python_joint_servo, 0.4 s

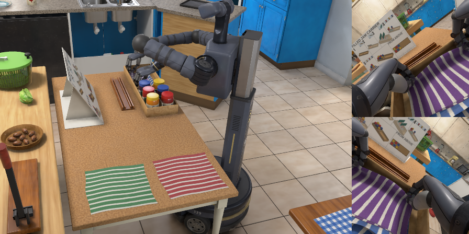R joints 74 46 -81 95 78 -38 6, 613 -106 45, 12 22 -97, 71 67 24, 0, tips 15 43 123, 21 55 125, 5 53 124, -12 50 122, -27 51 109. L joints 107 3 -121 111 63 -96 148, 496 30 44, 24 8 -97, -77 -59 -24, 0, tips 16 -46 121, 21 -58 126, 4 -54 124, -13 -51 122, -28 -53 109. Torso joints 585. Base. Camera -381 1821 1035, 29 -80 -52, -93 -36 5
right.servo_j([1.290, 0.796, -1.412, 1.653, 1.364, -0.655, 0.107])
right.gripper.move(0.000)
right.move_thumb(0.015, 0.043, 0.123)
right.move_index(0.021, 0.055, 0.125)
right.move_middle(0.005, 0.053, 0.124)
right.move_ring(-0.012, 0.050, 0.122)
right.move_little(-0.027, 0.051, 0.109)
left.servo_j([1.874, 0.054, -2.105, 1.931, 1.101, -1.669, 2.579])
left.gripper.move(0.000)
left.move_thumb(0.016, -0.046, 0.121)
left.move_index(0.021, -0.058, 0.126)
left.move_middle(0.004, -0.054, 0.124)
left.move_ring(-0.013, -0.051, 0.122)
left.move_little(-0.028, -0.053, 0.109)
torso.move(0.585)
base.move(0.000, 0.000, 0.000)

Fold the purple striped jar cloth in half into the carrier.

right.servo_j([1.266, 0.787, -1.411, 1.631, 1.361, -0.612, 0.088])
right.move_thumb(0.017, 0.055, 0.118)
right.move_index(0.020, 0.047, 0.122)
right.move_middle(0.004, 0.051, 0.123)
left.servo_j([1.830, 0.064, -2.103, 1.917, 1.050, -1.702, 2.577])
left.move_thumb(0.017, -0.053, 0.118)
left.move_index(0.021, -0.048, 0.123)
left.move_middle(0.005, -0.052, 0.123)
left.move_little(-0.028, -0.054, 0.109)
